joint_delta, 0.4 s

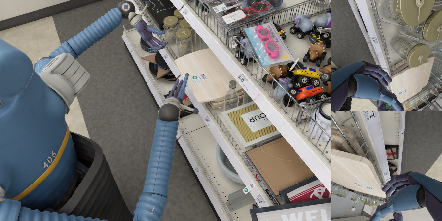R joints 56 -17 -90 90 -129 29 20, 301 640 115, 0 96 28, -37 26 -89, 65, tips 15 2 143, 23 82 142, 6 82 142, -11 83 137. L joints -47 23 84 106 113 -84 114, 122 832 168, 95 -30 5, -4 2 100, 55, tips 15 -7 144, 23 -77 142, 6 -76 142, -10 -78 138. Torso joints 236. Camera 708 -299 1106, -32 57 -76, 92 39 -10

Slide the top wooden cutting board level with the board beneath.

R548480482433624430431500t500498499i501501500m500500500r500501500 L500500500500500500500501t500499500i500500500m500499500r500500500
